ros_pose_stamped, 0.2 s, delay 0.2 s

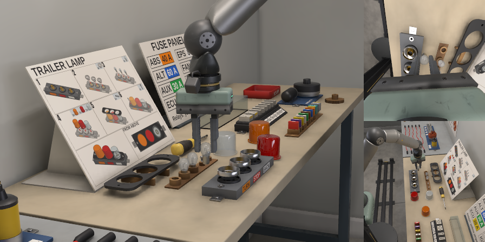R 331 -469 92, 0 0 -100, 25 -97 0, 23. Camera 1404 18 425, -87 -44 -23, -44 90 -4
pose: {position: {x: 0.3313, y: -0.4690, z: 0.0923}, orientation: {x: 0.992, y: 0.125, z: 0.000, w: 0.000}}
gripper: {position: 0.0228}

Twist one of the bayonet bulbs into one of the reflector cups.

pose: {position: {x: 0.3234, y: -0.4276, z: 0.0896}, orientation: {x: 0.925, y: 0.380, z: -0.001, w: -0.002}}
gripper: {position: 0.0171}
